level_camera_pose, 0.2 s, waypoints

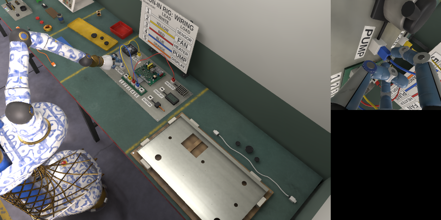R -280 1250 1175, 62 63 47, 50 -78 39, 31, tips 0 29 102, 17 10 146, -20 11 147. Base. Camera 2118, 0 83 56, 100 0 0
R430812544562563547550422539031t500500500i500500500m500500500 B500500500

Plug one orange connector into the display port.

R426808541562564546549423542031
